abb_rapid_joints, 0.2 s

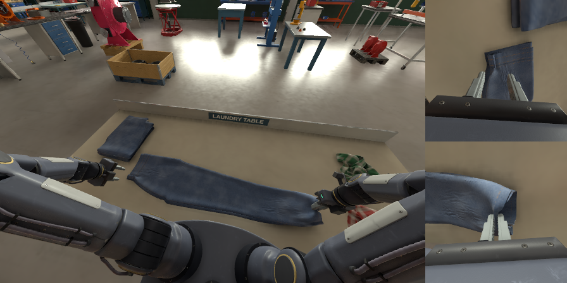R joints 8 21 -35 116 5 39 -44, 323 -386 933, 0 16 -99, 0 -99 -16, 7. L joints 86 17 24 111 17 26 -8, 294 543 943, 42 0 -91, 88 -26 41, 44. Torso joints 571. Base. Head 11 49. Camera 48 16 1582, 65 13 -75, 20 -98 0
T_ROB_R: MoveAbsJ [7.9,20.9,-34.6,116.2,5.1,39.5,-43.6], vmax, fine, tool0;
T_ROB_R: g_MoveTo 6.8;
T_ROB_L: MoveAbsJ [86.4,17.0,24.2,110.9,17.3,26.4,-8.1], vmax, fine, tool0;
T_ROB_L: g_MoveTo 43.7;
Set_torso [571.2];
Set_base [0.0,0.0,0.0];
Set_head [11.4,48.7];

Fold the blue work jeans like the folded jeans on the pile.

T_ROB_R: MoveAbsJ [14.5,26.4,-31.2,114.9,9.6,35.3,-49.6], vmax, fine, tool0;
T_ROB_R: g_MoveTo 4.5;
